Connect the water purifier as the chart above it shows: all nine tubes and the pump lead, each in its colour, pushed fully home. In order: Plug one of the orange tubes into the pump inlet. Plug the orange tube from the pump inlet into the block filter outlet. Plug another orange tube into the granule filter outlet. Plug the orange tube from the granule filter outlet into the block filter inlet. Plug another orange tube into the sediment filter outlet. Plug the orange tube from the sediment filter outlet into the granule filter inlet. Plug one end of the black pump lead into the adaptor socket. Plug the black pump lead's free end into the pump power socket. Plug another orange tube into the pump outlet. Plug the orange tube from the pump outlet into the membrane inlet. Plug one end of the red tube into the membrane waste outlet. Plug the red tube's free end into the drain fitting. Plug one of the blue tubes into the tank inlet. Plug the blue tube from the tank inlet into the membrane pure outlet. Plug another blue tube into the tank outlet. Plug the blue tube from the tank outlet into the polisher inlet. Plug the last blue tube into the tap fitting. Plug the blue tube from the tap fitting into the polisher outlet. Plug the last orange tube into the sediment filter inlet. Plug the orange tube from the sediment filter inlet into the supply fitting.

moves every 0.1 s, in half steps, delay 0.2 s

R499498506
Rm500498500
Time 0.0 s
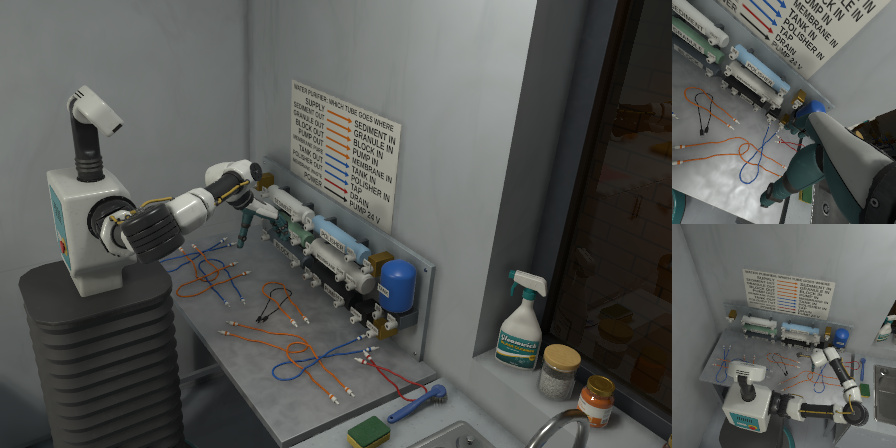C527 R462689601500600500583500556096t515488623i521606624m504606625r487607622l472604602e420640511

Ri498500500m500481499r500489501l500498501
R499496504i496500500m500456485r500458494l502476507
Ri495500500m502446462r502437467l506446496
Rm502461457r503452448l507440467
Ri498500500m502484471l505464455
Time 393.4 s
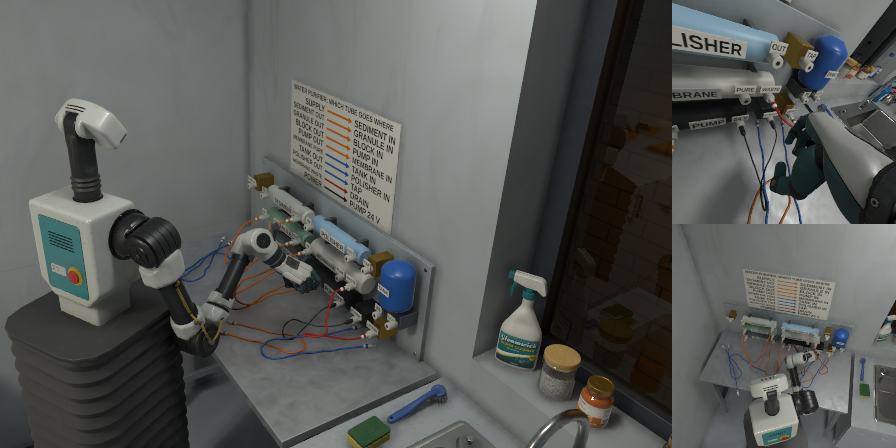C527 R489750636509597521599493486017t517524606i517570608m506543574r490541566l479540559e421753579

R496504507496486501500
R495500503498492502500
R496498501
hold
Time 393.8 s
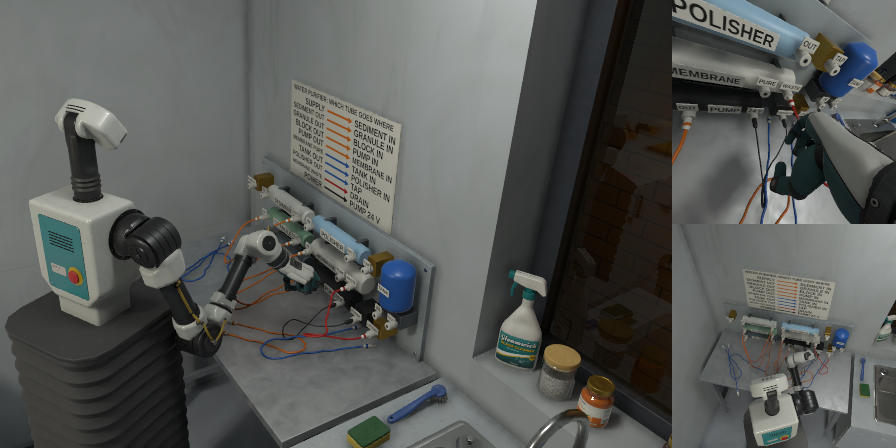C527 R488753638505599517600495500017t517524606i517570608m506543574r490541566l479540559e422753578

hold
hold
B500503494
B501508482
R496496501 B502514470
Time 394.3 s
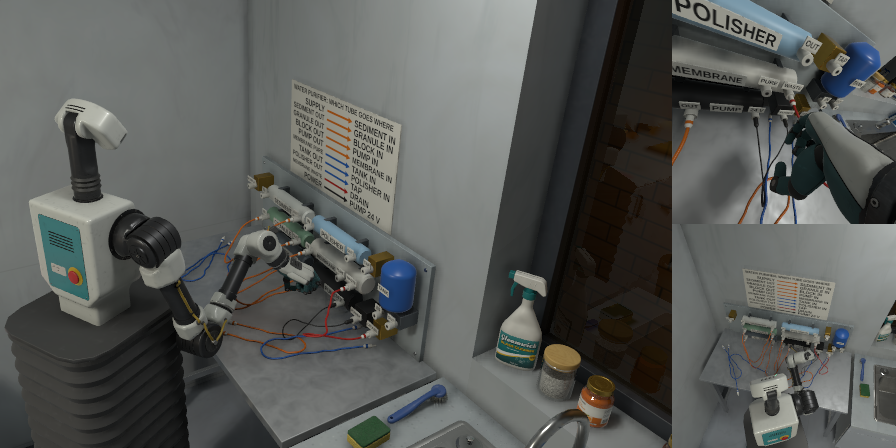C527 R488752638504598517600496500017t517524606i517570608m506543574r490541566l479540559e422753578

B503519459
B504523449
B505527439
B505530433
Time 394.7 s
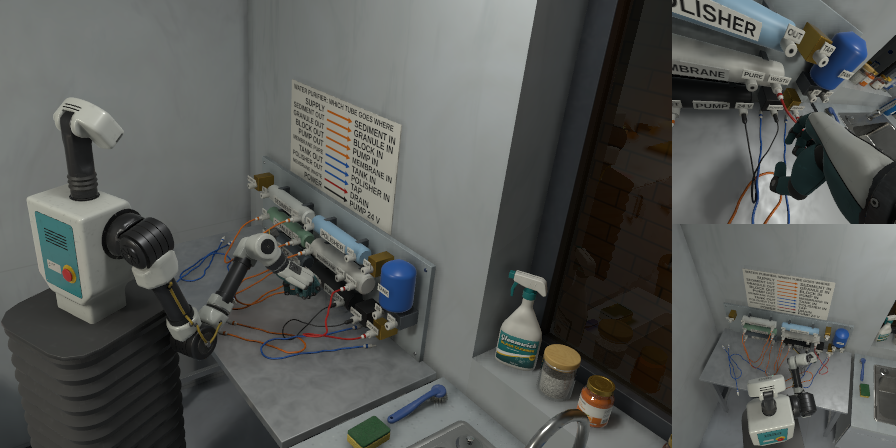C527 R488752628506598516599496489017t517524606i517570608m506543574r490541566l479540559e414753576

B506533427
B507534425
B507534423
B506533425
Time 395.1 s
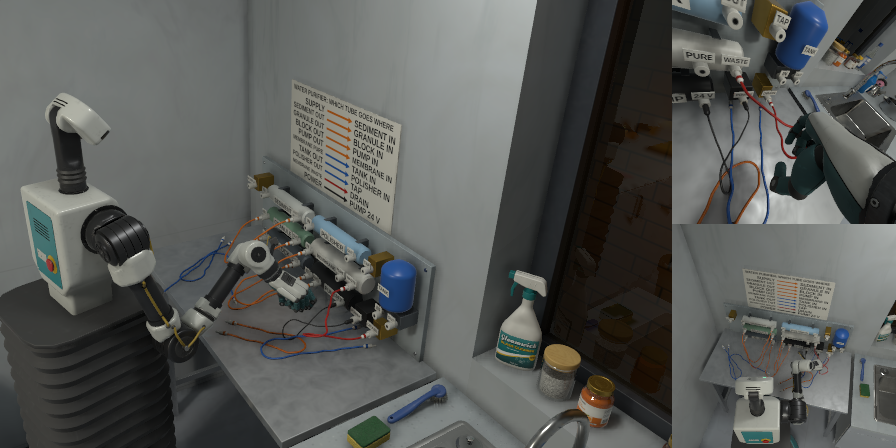C527 R485752610509598515595496469017t517524606i517570608m506543574r490541566l479540559e402753573

B506532428
B506530433
B505526442
B504522450
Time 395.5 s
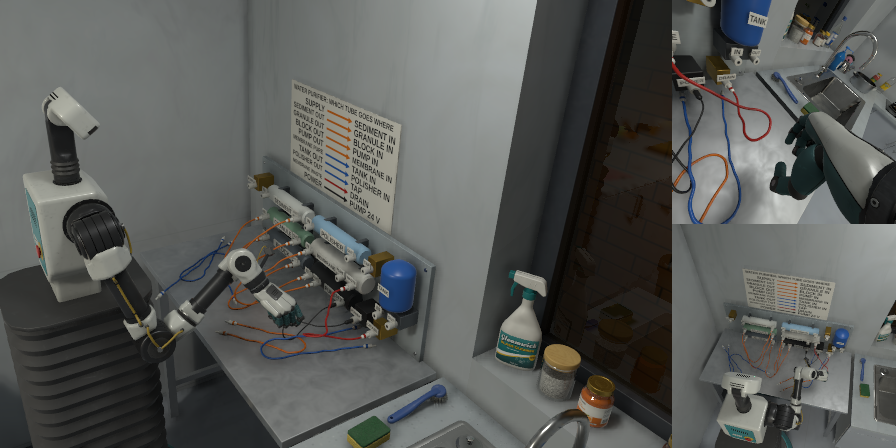C527 R476752589513598512584495446017t517524606i517570608m506543574r490541566l479540559e389753573

B503518460
B501512473
B500506485
hold
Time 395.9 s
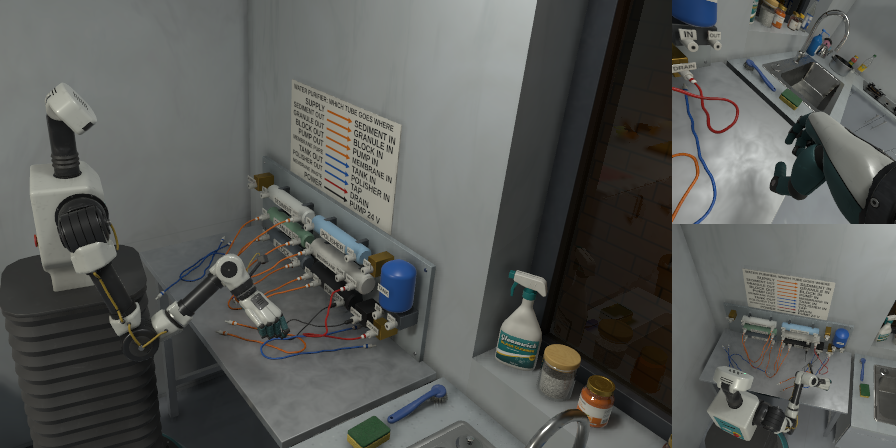C527 R470752580514598510577495436017t517524606i517570608m506543574r490541566l479540559e381753575

hold
hold
hold
hold
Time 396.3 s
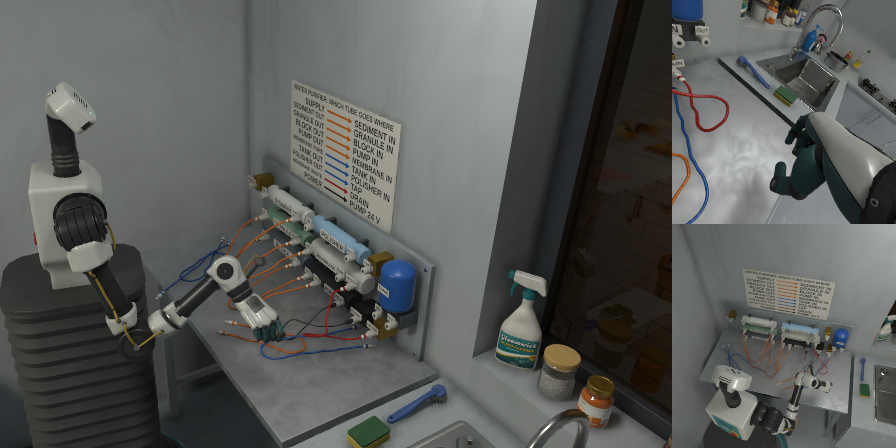C527 R470753578514598510576496435017t517524606i517570608m506543574r490541566l479540559e381753575

hold
hold
hold
R499500506498488502500
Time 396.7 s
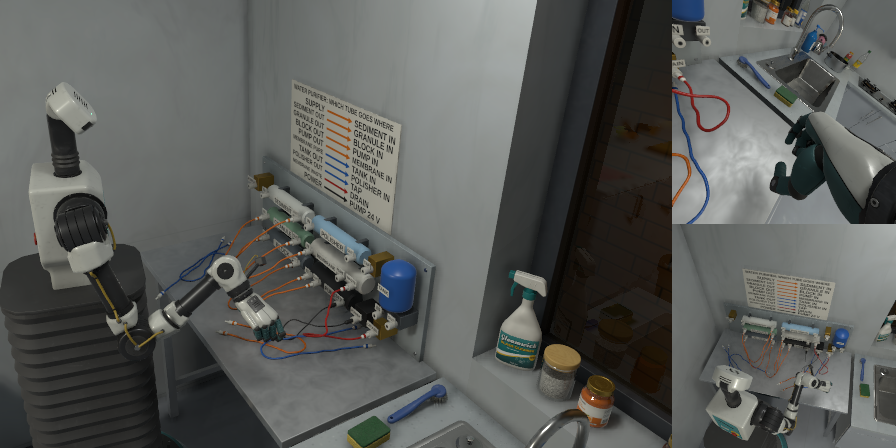C527 R470752579514598510576496436017t517524606i517570608m506543574r490541566l479540559e381753575

R497504512497474503500
R496510518497458503500
R496516526495448505500
R496522530494444507500
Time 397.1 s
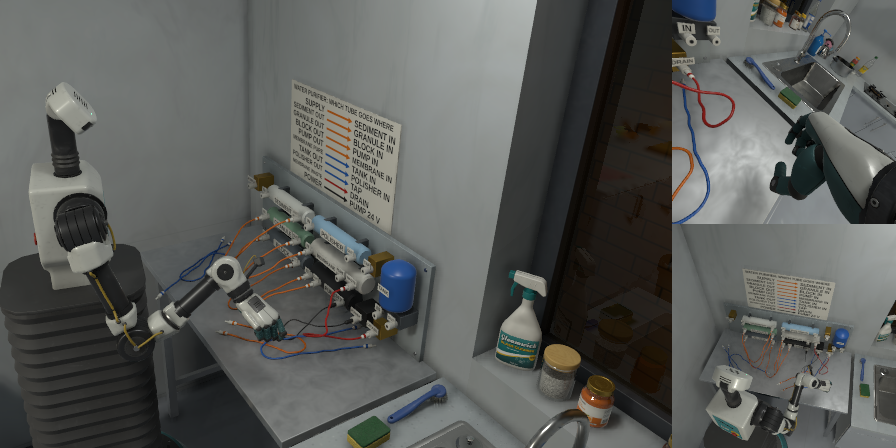C527 R470753580511599510584496446017t517524606i517570608m506543574r490541566l479540559e380753572

R497524534497442505500
R496526536497440505500
R496528538499440504500
R495532540501440504500
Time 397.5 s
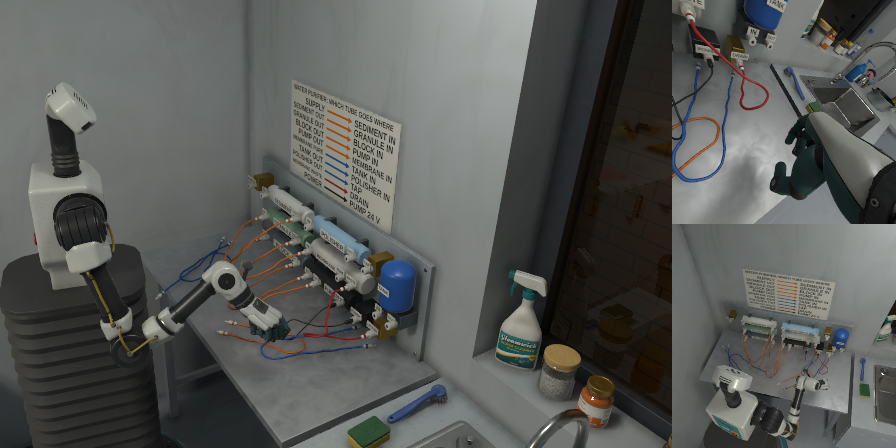C527 R469759587503600509599499485017t517524606i517570608m506543574r490541566l479540559e378753566

R496534538502442502500
R496534536504446501500
R497534534506450501500
R498530528506460501500
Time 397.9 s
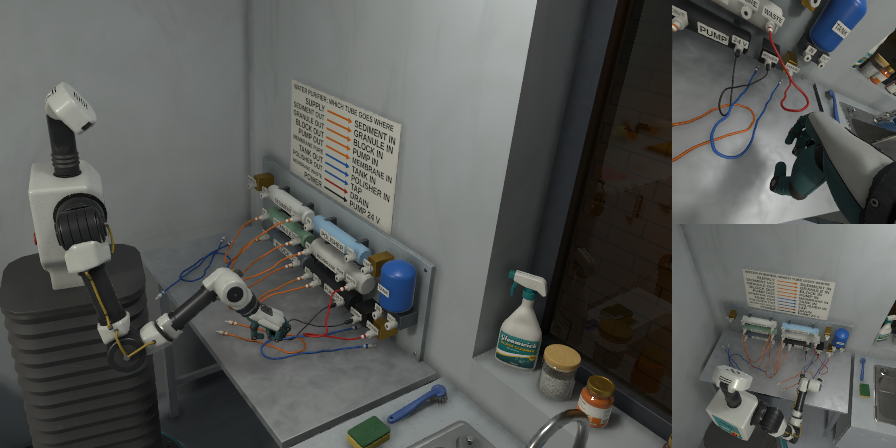C527 R468766595496600509596501529017t517524606i517570608m506543574r490541566l479540559e379752560

R498524520506470499500
R497516512504482499500
R497510505502490500500
hold
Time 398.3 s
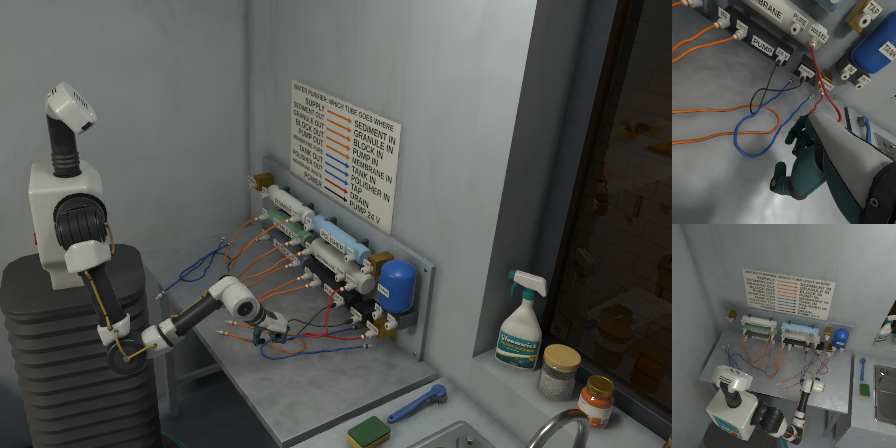C527 R468773600493599511584500554017t517524606i517570608m506543574r490541566l479540559e380751558

hold
hold
R491504514
R482512525500502500500
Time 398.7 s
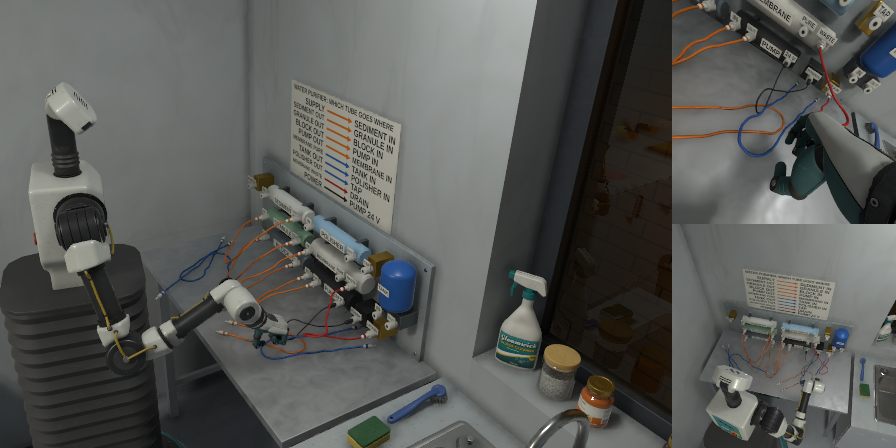C527 R467774600492599511583500556017t517524606i517570608m506543574r490541566l479540559e380751557

R474522533500506500500
R474530533500508500500
R478542528500508500500
R484548519500508500500
